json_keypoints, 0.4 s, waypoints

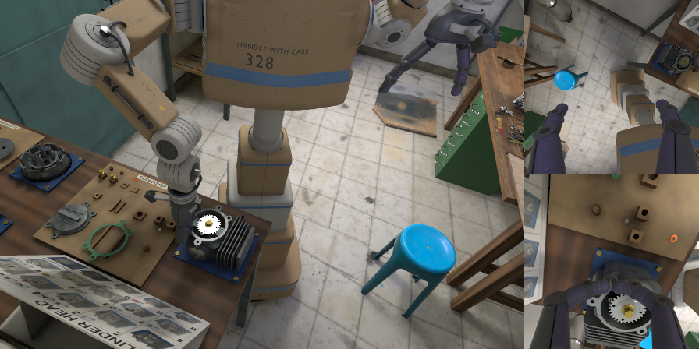R 402 -242 83, 0 1 -100, -97 23 1, 2, tips 0 -10 130, 0 8 131. L 345 221 485, 0 0 -100, 0 -100 0, 126, tips 0 75 146, 0 -74 147. Base. Camera 841 -165 790, -66 14 -74, 9 99 10
{"right": {"points": [402.9, -242.9, 202.6, 413.0, -244.6, 82.6, 391.6, -239.5, 82.7], "thumb": [0.0, -10.5, 130.2], "index": [0.0, 8.1, 130.9]}, "left": {"points": [344.9, 220.9, 605.1, 344.6, 148.0, 485.0, 344.7, 294.1, 485.1], "thumb": [0.0, 74.5, 146.0], "index": [0.0, -74.1, 146.5]}, "base": [0.0, 0.0, 0.000]}

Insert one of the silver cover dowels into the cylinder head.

{"right": {"points": [403.7, -243.4, 204.4, 418.4, -246.2, 84.3, 387.7, -239.0, 84.5], "thumb": [0.0, -16.6, 130.3], "index": [0.0, 13.2, 131.1]}, "left": {"points": [345.7, 220.6, 605.0, 345.2, 147.7, 484.9, 345.3, 293.8, 485.1]}}
